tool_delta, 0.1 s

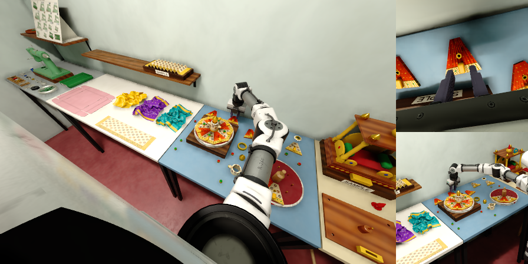R 247 590 675, 8 99 15, 89 0 -45, 29. Base. Camera 1449, 0 74 67, 100 0 0

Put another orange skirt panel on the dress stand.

R503498507501501498500 B500500500
